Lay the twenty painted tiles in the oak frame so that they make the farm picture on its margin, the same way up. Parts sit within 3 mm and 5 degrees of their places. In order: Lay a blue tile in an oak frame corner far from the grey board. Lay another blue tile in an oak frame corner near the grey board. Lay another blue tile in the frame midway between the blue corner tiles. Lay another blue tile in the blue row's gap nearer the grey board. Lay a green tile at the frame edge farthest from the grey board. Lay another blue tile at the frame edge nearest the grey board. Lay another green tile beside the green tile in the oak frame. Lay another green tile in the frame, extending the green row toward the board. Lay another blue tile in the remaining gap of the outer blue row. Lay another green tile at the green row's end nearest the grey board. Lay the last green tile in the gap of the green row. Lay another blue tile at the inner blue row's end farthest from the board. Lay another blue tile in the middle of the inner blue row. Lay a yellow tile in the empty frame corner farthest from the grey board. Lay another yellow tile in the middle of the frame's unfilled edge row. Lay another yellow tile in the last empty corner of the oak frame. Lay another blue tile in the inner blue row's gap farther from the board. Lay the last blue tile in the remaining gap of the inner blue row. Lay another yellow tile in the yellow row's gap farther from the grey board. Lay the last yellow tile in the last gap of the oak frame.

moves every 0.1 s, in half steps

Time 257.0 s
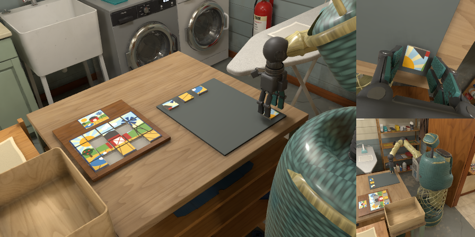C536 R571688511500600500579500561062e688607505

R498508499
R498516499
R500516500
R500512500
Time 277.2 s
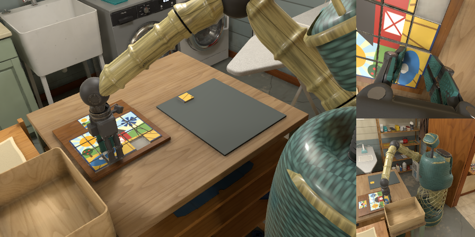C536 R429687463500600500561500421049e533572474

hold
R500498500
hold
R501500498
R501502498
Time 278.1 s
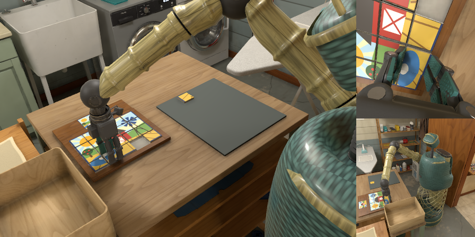C536 R428689463500600500561500421049e533572475

R501504498
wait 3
R500500500
hold
R499500502
hold
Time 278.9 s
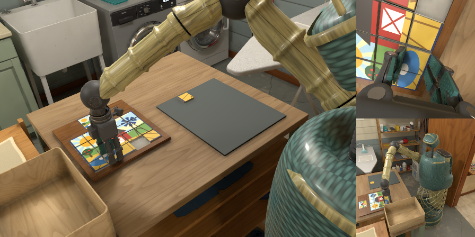C536 R428689463500600500561500421049e532573475

hold
hold
R500500500500500500512
hold
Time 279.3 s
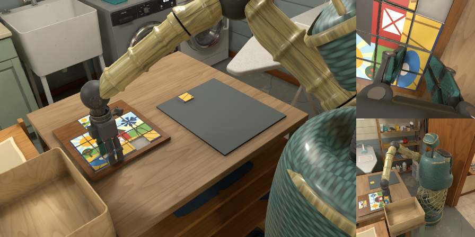C536 R428689463500600500561500421061e532573475

hold
hold
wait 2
R505488504
R511476511
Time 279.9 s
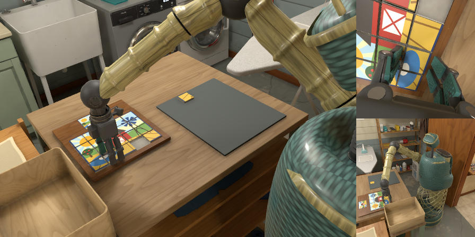C536 R429688463500600500561500421062e533572475

R521472529
R533476545
R547484563
R557488578
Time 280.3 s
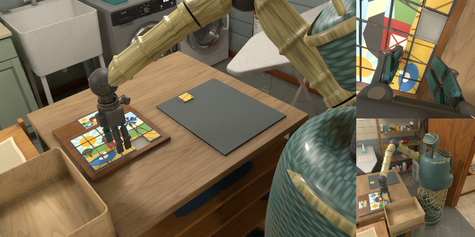C536 R436683473500600500561500421062e542569480

R560494581
R560498583500502500500
R560500581
R560498583
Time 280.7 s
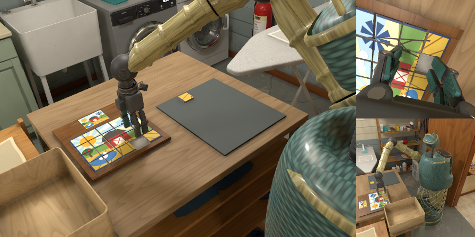C536 R449683491499600500561500421062e555568490

R562498584
R560500581
R558500581
R560500581
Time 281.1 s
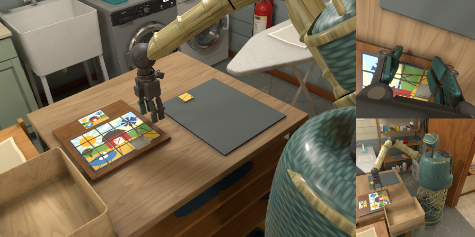C536 R463683510499600500561500421062e568569499

R560498581
R561500579
R560500581
R560500581
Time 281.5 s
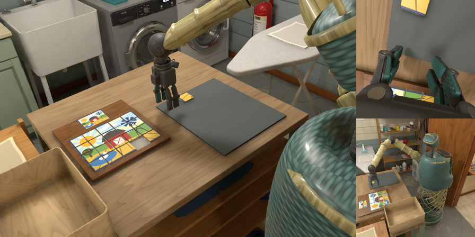C536 R476683528500600500561500421062e581571506

R560508583500502500500
R557516578
R548522565
R535520547
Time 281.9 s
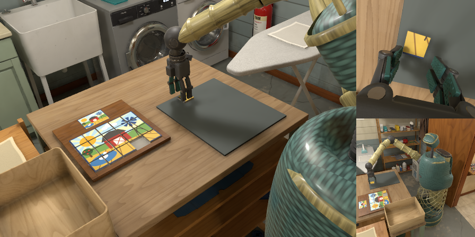C536 R489686545499600500560500420062e592575512

R519514528
R509508513
hold
R500500500
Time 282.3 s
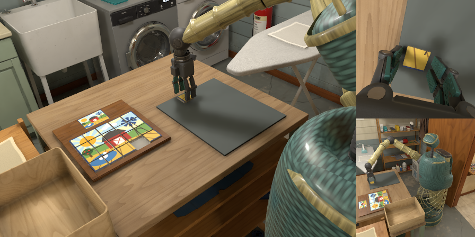C536 R492688549500600500560500420062e594577514

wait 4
R501498498
hold
hold
hold
R499508498
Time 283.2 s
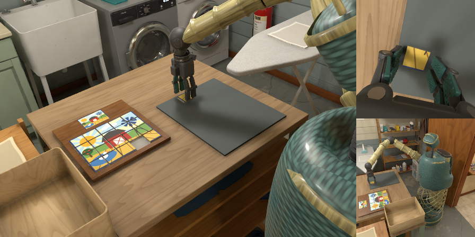C536 R492688549500600500560500420062e594577514

R499516498
R500516500
R500512500
hold
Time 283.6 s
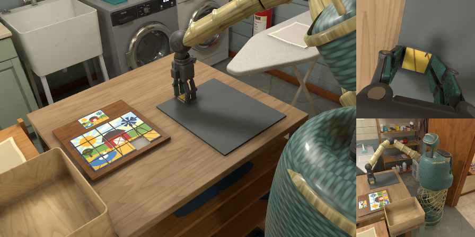C536 R492692549500600500560500420062e593578514

R499502498500500500485
hold
R500500500
hold
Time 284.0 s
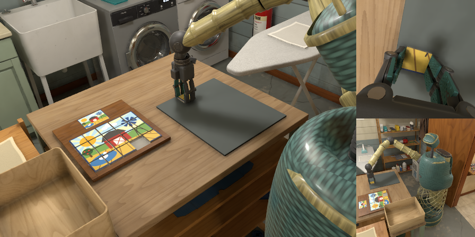C536 R492692549500600500560500420049e593578514

R500496500500498500500
R496478493500494500496
R492462485500490500500
R483458470501478498500
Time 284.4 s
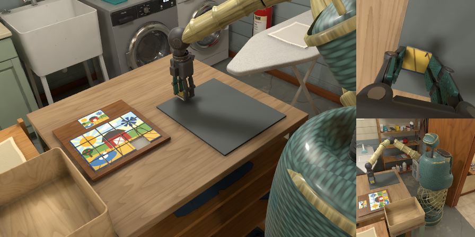C536 R490686546500600500565500424049e594577514

R472464453501466498500
R458474434500456500500
R454484421500450500500
R451492414500446500500
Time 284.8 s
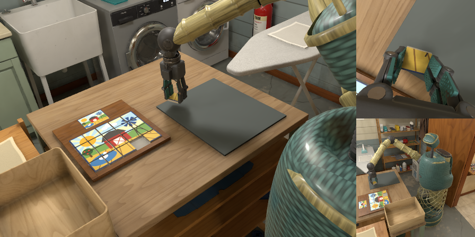C536 R481681531500600501587500451049e590575511

R449498415498446499500
R449500415498446499500
R449500415498446501500
R449500415499446502500
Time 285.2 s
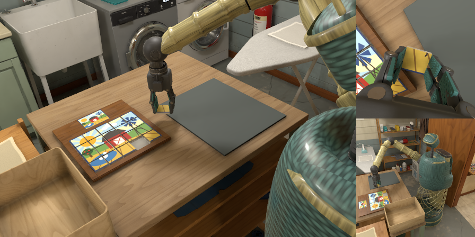C536 R470681513500600500600500491049e581576510

R449500415500446500500
R451500416500448500500
R449502415498448499500
R449506415498446499500
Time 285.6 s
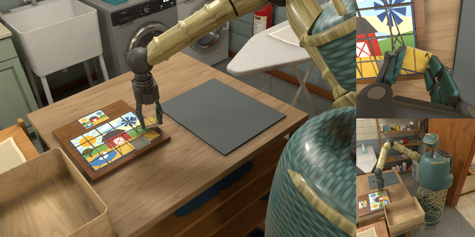C536 R459682494501600500595499532049e570578507

R450514418499448502500
R461518433499456502500
R471518448499466502500
R481514470500478500500
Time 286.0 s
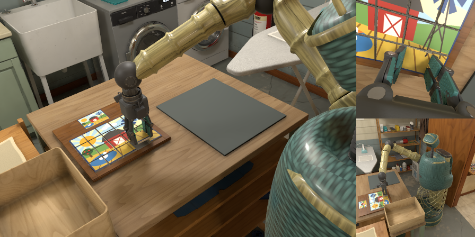C536 R451686481500600500581500559049e560582505

R492508485498490499500
hold
hold
R500500500
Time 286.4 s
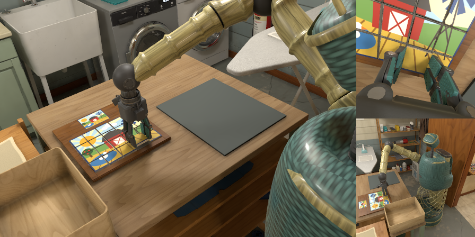C536 R450686480500600500579500561049e558583505

hold
hold
R501504498
R501510498
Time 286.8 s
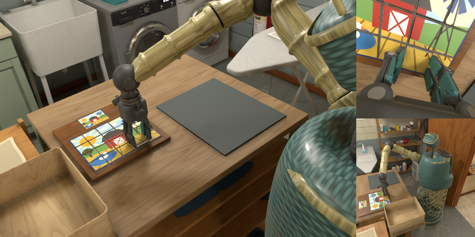C536 R450687479500600500579500561049e558583505

R501512498
R500508500
R500504500
R500502500
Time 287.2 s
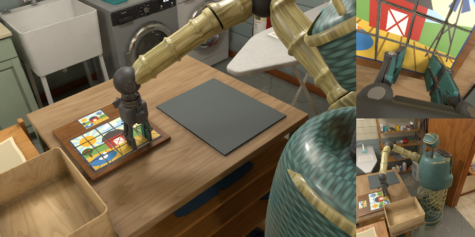C536 R450689479500600500579500561049e558584505

R501502498502500501500
hold
hold
hold
R500500500500500500512
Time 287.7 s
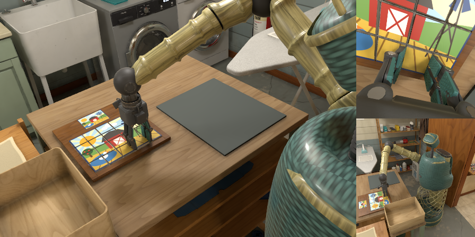C536 R450689479500600500579500561049e558584505

hold
hold
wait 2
R500498500
hold
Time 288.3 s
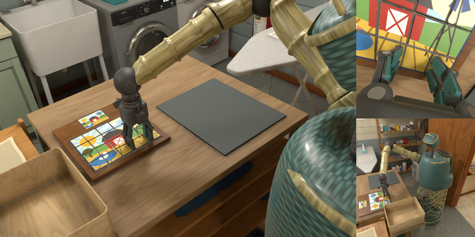C536 R450689479500600500579500561062e558584505

hold
hold
R501484498
R503466497500500500518
R508440492
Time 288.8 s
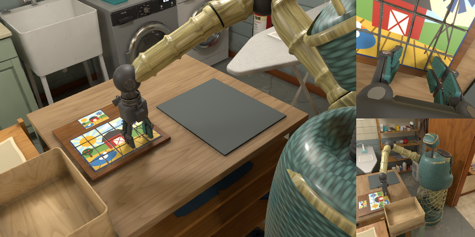C536 R451685479500600500579500561062e559582504

R514422485500500500540
R525410476500500500535
R536412467
R542424462
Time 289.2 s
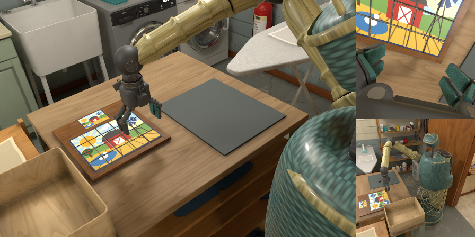C536 R456667474499600501579500561112e567572502

R539438463
R530458473
R520476481
R509490490
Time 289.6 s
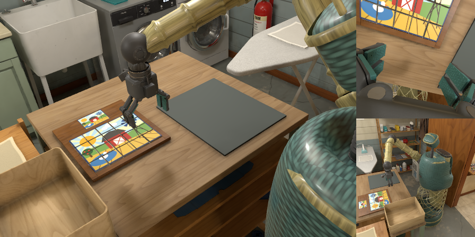C536 R463657468499600501579500561112e574566499

hold
hold
hold
hold
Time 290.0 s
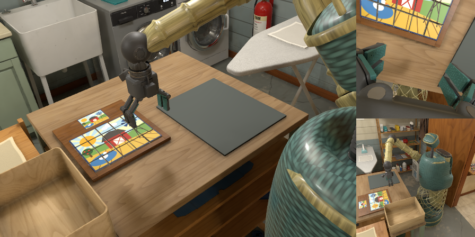C536 R463657468500600500579500561112e574566499

hold
hold
hold
hold
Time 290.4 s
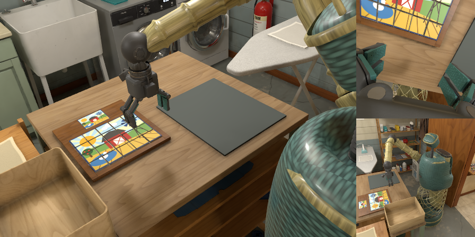C536 R463657468500600500579500561112e574566499

hold
hold
hold
hold
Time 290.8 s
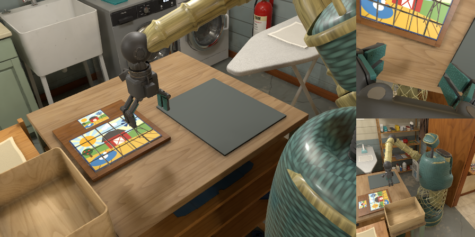C536 R463657468500600500579500561112e574566499

done
